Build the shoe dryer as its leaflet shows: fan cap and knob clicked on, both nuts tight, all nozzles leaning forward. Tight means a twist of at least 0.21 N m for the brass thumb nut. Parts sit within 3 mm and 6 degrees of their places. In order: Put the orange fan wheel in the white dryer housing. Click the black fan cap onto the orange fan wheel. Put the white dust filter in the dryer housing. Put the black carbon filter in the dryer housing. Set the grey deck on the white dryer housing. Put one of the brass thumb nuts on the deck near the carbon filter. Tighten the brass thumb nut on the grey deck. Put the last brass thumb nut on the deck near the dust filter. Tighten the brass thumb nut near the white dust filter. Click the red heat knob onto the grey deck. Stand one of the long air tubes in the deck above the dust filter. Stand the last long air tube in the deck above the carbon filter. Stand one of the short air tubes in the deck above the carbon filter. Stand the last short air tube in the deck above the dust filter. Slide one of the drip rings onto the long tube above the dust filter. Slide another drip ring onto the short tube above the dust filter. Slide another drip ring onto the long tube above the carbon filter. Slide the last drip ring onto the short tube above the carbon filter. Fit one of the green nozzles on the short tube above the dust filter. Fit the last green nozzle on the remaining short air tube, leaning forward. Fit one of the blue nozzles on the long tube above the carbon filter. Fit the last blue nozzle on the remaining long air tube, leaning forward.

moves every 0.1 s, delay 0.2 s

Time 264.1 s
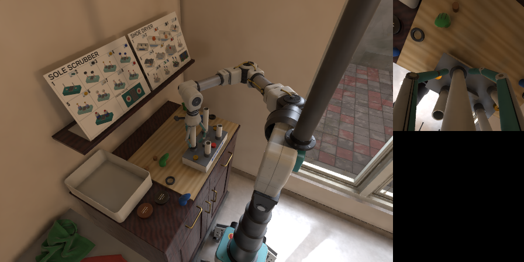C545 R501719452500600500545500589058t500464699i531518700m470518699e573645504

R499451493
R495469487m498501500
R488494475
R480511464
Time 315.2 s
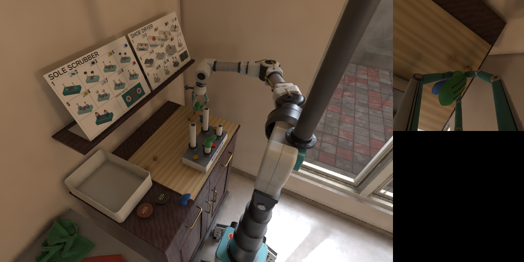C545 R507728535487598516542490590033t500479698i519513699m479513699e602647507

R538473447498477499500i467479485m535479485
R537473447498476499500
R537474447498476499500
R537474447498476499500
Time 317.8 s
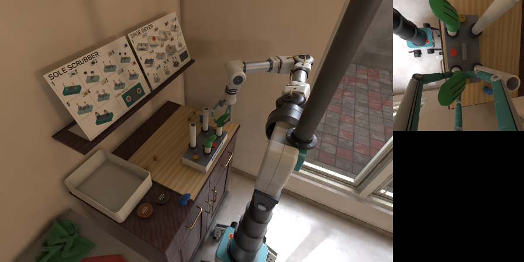C545 R539707474483598499455493589033t500479698i519512699m479513699e637635499

R498503498502505499500
R499503498
R500504498501503500500
R501505498
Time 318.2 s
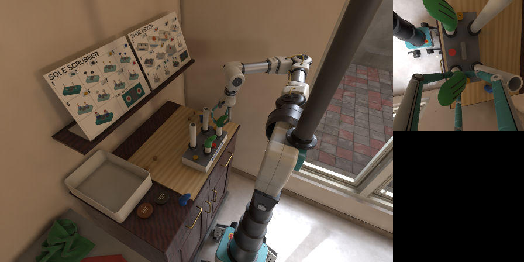C545 R539709474484599501459492591033t500479698i519512699m479513699e635636500

R501505498
R500505498
R500505498
R500505498t499523493
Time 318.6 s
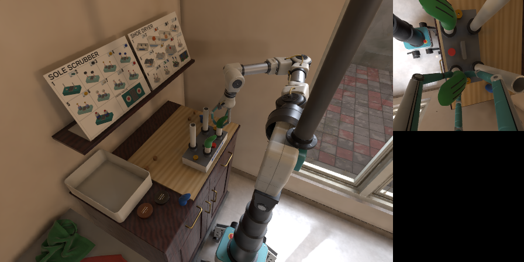C545 R539711474484599502461492592033t500479698i519512699m479513699e634636500

R500505498
R500505498
R501505498
R501505498
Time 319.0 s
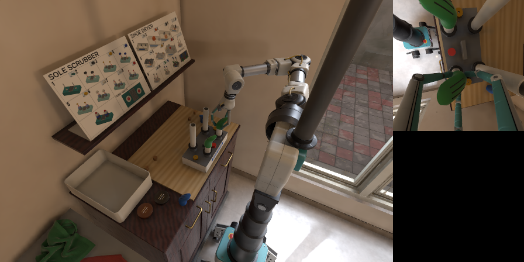C545 R539714474484599502461492592033t500478699i519512699m479512699e634637501

R501505498
R500504498
hold
R500498499
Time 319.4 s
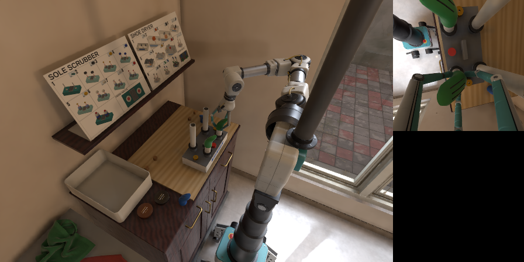C545 R539715474484599502461492592033t500478699i519512698m479512699e634637501

hold
R500499499
Rt499524492i468481485m535480484
hold
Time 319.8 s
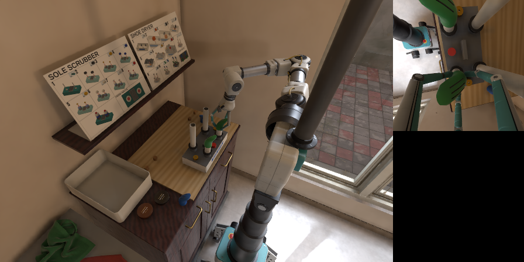C545 R539715474484599502461492592033t500478699i519512699m479512699e634637500

hold
Rt500512497i483490494m519489494
R501500498t500499500i499500500m500499500
Ri501500500m499500500
Rt500499500i501501500m499501500
R500500498t500499500i501501500m499501500
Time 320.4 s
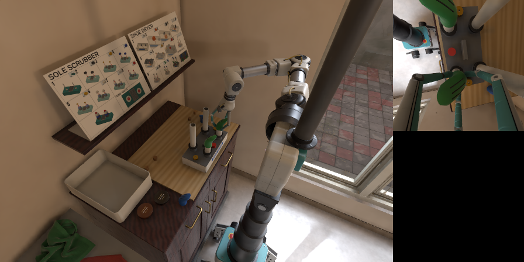C545 R539715474484599502461492592036t500476699i520513699m477513699e634637500

Rt500498500i501501500m498501500
Rt500491500i508504500m493504500
Rt500488500i510505500m491505500
Rm494504500
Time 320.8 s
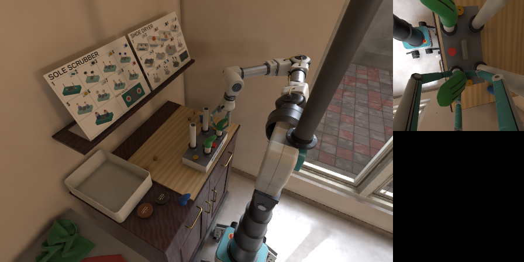C545 R539715474484599502461492592041t500474699i522514699m475514699e634637501

hold
R500495499
R500487499i501500500
R503478497
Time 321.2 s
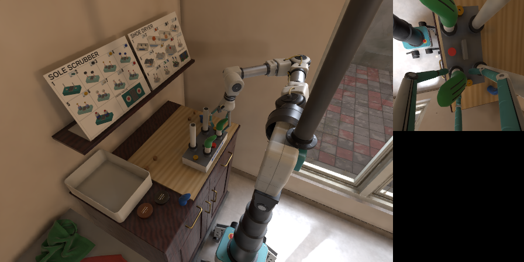C545 R539715474484599502461492592061t500463699i531519699m468519699e634637501

R509471493
R515466490
R520463487
R518461493499503499500
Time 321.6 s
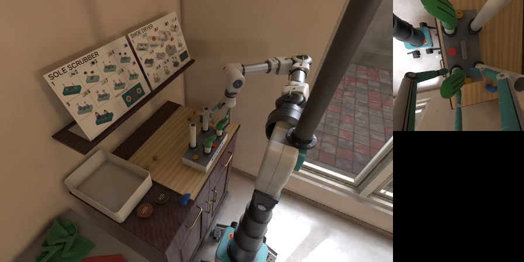C545 R541708473484599502461492592061t500463699i532519699m468519699e637635499

R510461509496510498500
R499469527494519497500
R487487544493526496500
R479506552493530496500
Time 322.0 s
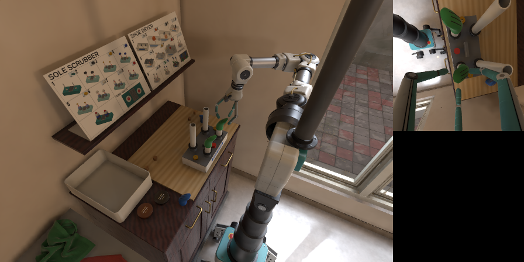C545 R546694474485599501467494594061t500463699i532519699m468519699e641633497

R475522555495531496500
R474530555496531496500
R473535553498532496500
R470537550499532496500
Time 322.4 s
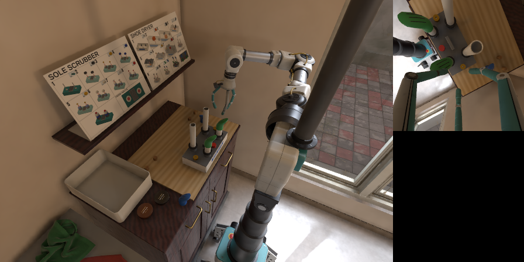C545 R540695490489599497499503600061t500463699i532519699m468519699e635635500

R467539546500532495500
R465539540501531495500e458518510
R465539534502530495500e456517508
R467536528503527496500e460516505
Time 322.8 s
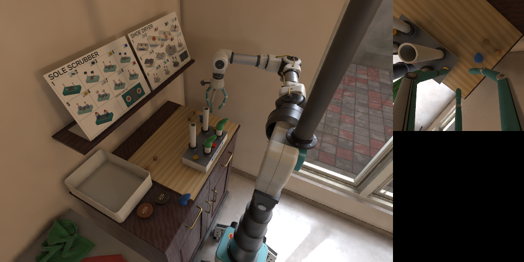C545 R528711511495600496543505590061t500463699i532519699m468519699e618642505

R473533521503522497500e466514503
R481528514502516498500
R489521507502509499500
R496513503
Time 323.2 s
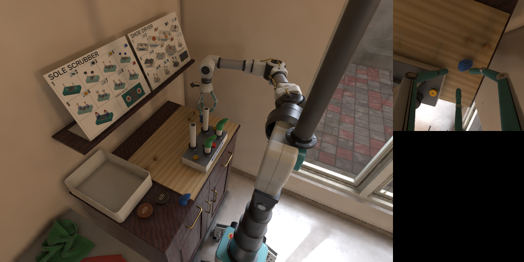C545 R517724522500600499569501572061t500463699i532519699m468519699e604648507

R499506499
hold
hold
hold
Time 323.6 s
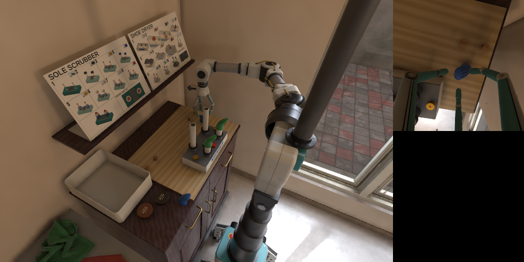C545 R515729523501600500573500568061t500463699i532519699m468519699e602649507

R500507499500501501500
R500516500500502501500
R502525505
R503528511
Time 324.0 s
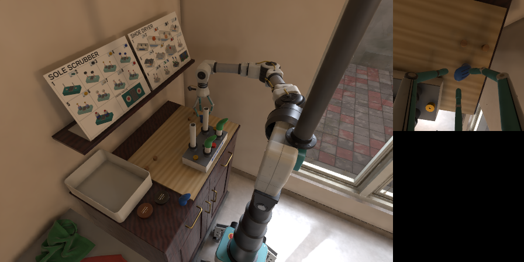C545 R515731523500600500573500568061t500463699i532519699m468519699e602649507

R505530515
R505529516
R503526512
R502521506501500501500t500502500i498499500m502499500
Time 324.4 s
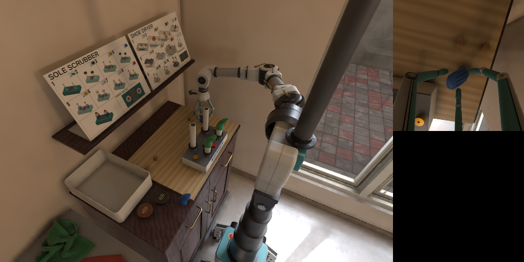C545 R516743529500600500574500567061t500463699i532519699m468519699e601653506

R501516501t500508500i493496500m507496500
R501511499t500511500i490494500m510494500
Rt500511500i490494500m510494500
R500502499t500502500i498499500m503498500
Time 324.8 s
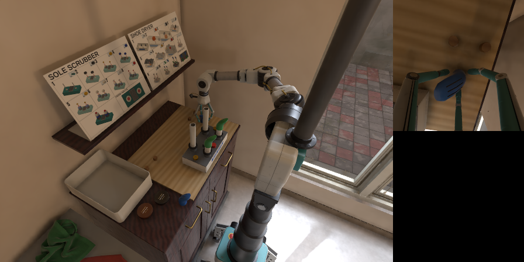C545 R516750531499600500574501567046t500471699i526515699m474515699e601655506

Rt500510497i487493496m513492496
Rt500519494i476486491m525486491
hold
R501498498
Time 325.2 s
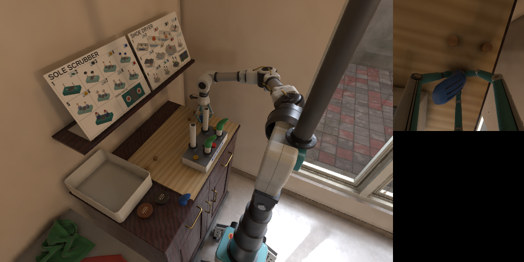C545 R516751531499600500574501567034t500476698i520512698m479512699e600656506

Rm522487492
R501497498
R501488498
R500476496500498500500
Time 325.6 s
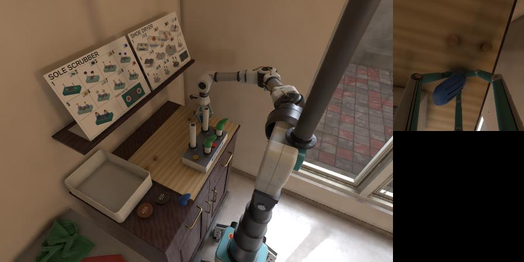C545 R516751531499600500574501567033t500477698i520511698m480512699e601656506

R501459490500491500500
R502446483500483500500
R502437475500475500500
R503433470500470499500
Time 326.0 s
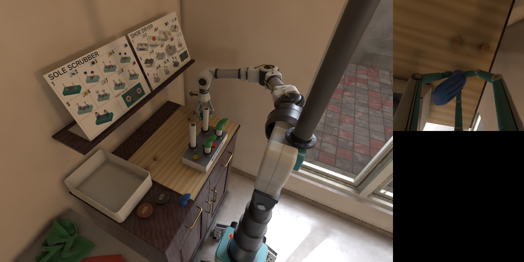C545 R517742529499600500570501572033t500477698i520511698m480512699e602653506

R502433467500467499500t500519494i474486490m525484490
R503434466499466499500t500522493i471484488m528482488
R503436465499466499500t500524492i468482487m532480486
R504436465499466499500m532481486
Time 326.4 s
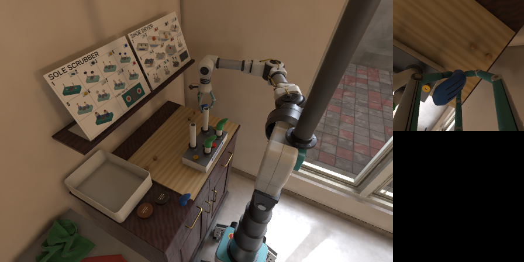C545 R517715517499600500533500594033t500477698i520512698m480511699e607645507

R504437464499466499500e496485501
R504440462500467499500e494483502
R503449457500468499500e492486501
R502461453500470499500e489493501
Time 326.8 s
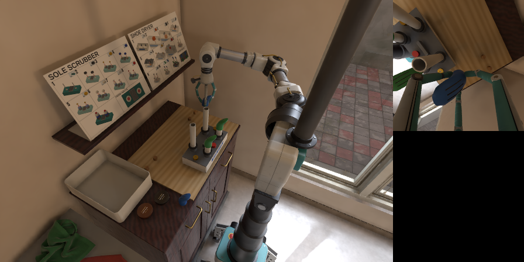C545 R519693505499600500491500600033t500478698i519512698m480511699e606639507

R501475454499474499500
R500489459499480499500
R500500471499487500500t500521494i473484489m528483488
R500506483t500516495i479488492m522487491
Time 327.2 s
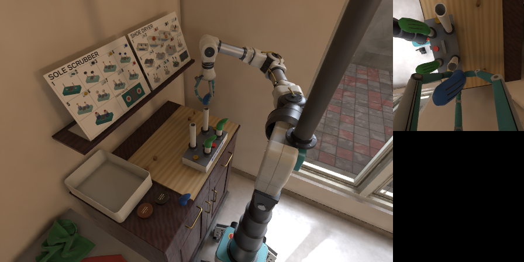C545 R519683491500600500461500592033t500478698i519512698m480511699e602637508

R501507493
hold
Rt500516496
R500499498500500500500
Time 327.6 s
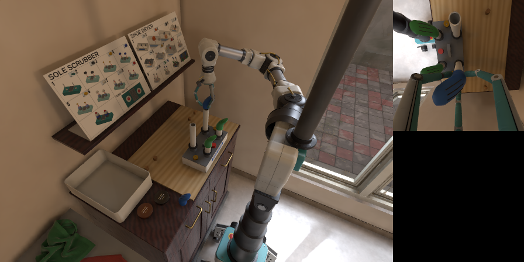C545 R519685485500600499454500589033t500477698i520512698m480511699e601638508

hold
hold
R500500499500501500500
R500501499501504500500
R500503498501505499500
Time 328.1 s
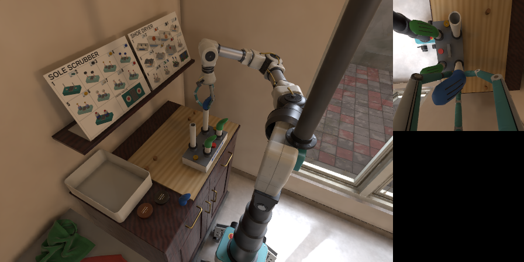C545 R519685485500600499454501589033t500477698i520511698m480511699e601638508

R500503498502506499500
R500503498
R500503498501503500500
R501504498
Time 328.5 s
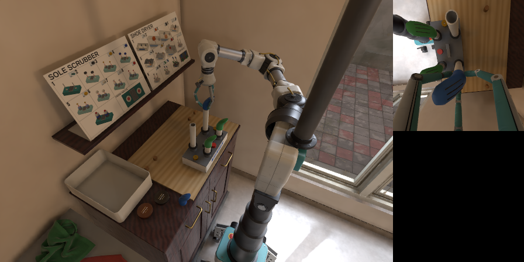C545 R519686485500600500458500591033t500477698i520511698m480511699e600639508

R501505498
R501505498
R500505498
R500505498
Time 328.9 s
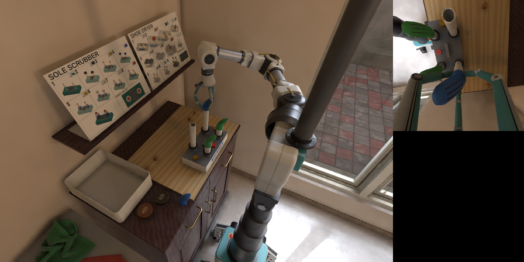C545 R519688485500600501461499592033t500477698i520511698m480511699e601639508

R500505498
R501505499
R501505499
R501505498
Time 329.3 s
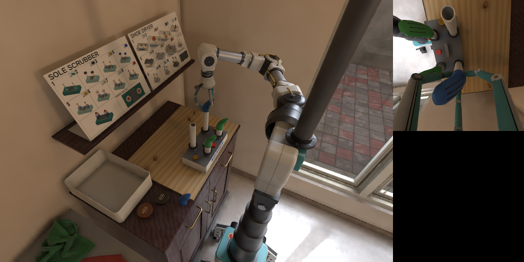C545 R519691485501600501461499592033t500477698i520511698m480511699e601640508

R500505498
R500504498
R500499498t500519494i475486490m525485490
Rt500521494i473485490m527484489
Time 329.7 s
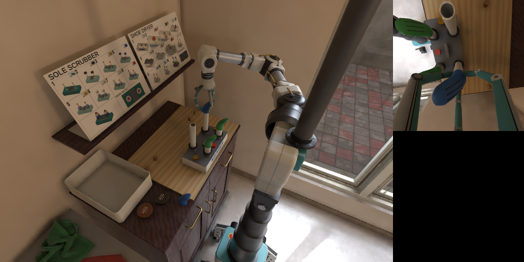C545 R519692485500600501461499592033t500477698i520511698m480511699e601640508

hold
hold
R501499498t500520494i473485489
hold
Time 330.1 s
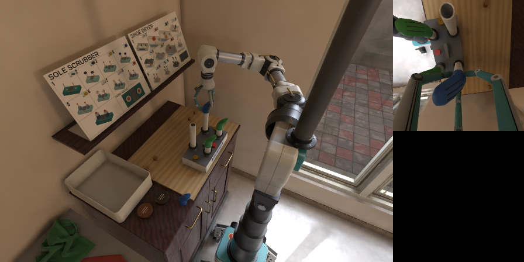C545 R519692485500600501461499592033t500477698i520512698m480511699e601640508

Rt500517495i477487491m523486491
Rt500507498i490494497m510494497
R501500498t500499500i500500501m499500500
Rt500499500i501501500m499501500
Rt500499500i501501500m499501500
Rt500498500i501501499m499501500
Rt500495500i504502500m496502500
Rt500489500i510505500m491505500
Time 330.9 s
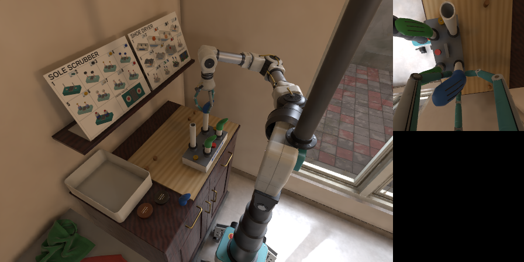C545 R519693485500600501461499592038t500475698i522513699m478513699e602641508

Rt500491501i509505501
Rt500494501
Rm498501501
R500494499
